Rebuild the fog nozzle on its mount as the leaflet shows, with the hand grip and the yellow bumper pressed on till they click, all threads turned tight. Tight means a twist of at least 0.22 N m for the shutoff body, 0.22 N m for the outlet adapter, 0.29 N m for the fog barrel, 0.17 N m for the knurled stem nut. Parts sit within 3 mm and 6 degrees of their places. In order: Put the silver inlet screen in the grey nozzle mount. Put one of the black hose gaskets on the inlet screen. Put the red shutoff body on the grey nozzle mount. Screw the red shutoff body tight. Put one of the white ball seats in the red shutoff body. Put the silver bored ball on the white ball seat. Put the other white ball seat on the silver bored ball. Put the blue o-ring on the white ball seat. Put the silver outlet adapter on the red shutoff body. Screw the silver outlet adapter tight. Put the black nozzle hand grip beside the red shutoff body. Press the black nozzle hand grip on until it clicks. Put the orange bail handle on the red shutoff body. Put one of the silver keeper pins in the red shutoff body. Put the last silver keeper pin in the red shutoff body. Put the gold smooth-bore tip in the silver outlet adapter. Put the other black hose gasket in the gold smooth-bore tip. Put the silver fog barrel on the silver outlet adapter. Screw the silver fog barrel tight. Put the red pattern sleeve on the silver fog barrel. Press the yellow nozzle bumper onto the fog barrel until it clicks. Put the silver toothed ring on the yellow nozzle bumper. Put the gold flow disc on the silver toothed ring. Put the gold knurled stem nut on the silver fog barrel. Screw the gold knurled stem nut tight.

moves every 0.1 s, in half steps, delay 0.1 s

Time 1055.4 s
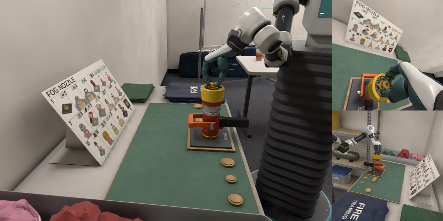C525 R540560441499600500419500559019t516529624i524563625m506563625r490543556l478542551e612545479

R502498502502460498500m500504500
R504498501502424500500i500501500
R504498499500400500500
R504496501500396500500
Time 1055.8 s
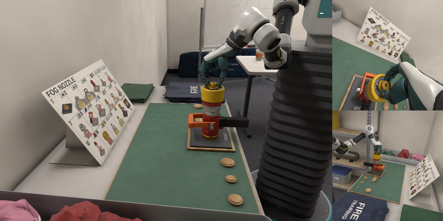C525 R540560441500600500404500526027t515525624i523566625m506568625r490543556l478542551e615552485

R504496501500394500500t500499500i500501500m500501500r500498504l500498502
R504496499500394500500i500502500r500499504l501497503
R502496498500396500500i500503500m500501500r500498507l501498505
R502496500498394500500
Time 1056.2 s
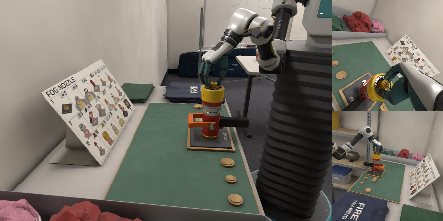C525 R540560441500600501411500454028t515525624i523567625m506568625r490542559l479539554e609557497

R504496501498394500500i500501500r500500503
R506496501500394500500i500501500r500500502l500500502
R504496501500394498500i500501500r500500502
R504496501500396498500t500503500i500499501m500497500r500499503l500500503
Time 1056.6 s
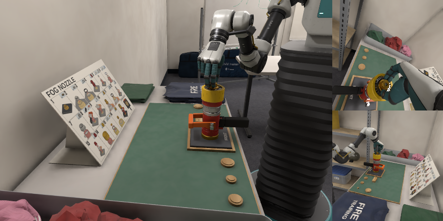C525 R540560441499600500466500406029t515525624i523569625m506569625r490541564l479539557e593554511

R503498503498396498500t500504500i500491500m500496500
R502498500498398498500t500504500i500491500m500496500
R502496500498432498500t500504500i500495500m500496500
Rt500504500i500501500m500501500
